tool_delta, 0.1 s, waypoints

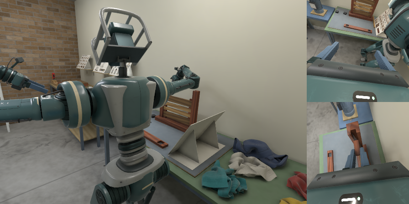R 172 240 1478, -45 74 50, 74 0 67, 15. L -547 170 800, 66 51 55, 64 0 -77, 110. Base. Camera 620, 1 26 96, 100 -3 0

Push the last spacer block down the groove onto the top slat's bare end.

R502497504499500501485 L500500500500500499500 B500500500
